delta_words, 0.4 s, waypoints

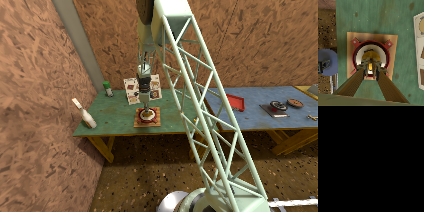R -110 709 679, 0 100 0, 3 0 100, 10. Camera 794, 0 69 73, 100 0 0

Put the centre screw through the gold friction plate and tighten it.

R cw 39 close 10
